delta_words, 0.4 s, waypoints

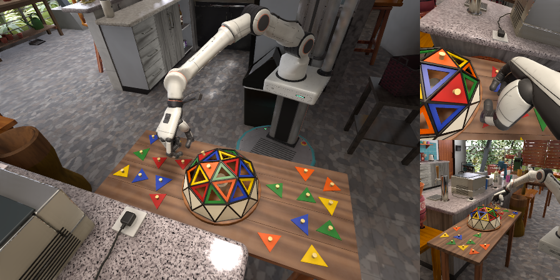R -135 659 606, 30 95 -11, -59 10 -80, 13, tips 24 42 154, 24 91 156, 9 61 105, -14 57 94, -30 55 85. Base. Camera 789, -3 70 71, 100 4 0

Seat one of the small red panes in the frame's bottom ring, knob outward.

R left 25 down 83 away 38 tipnear 5 ccw 19 tipleft 3 close 1t500500500i500500500m500500500r500500499l500500500 B500500500
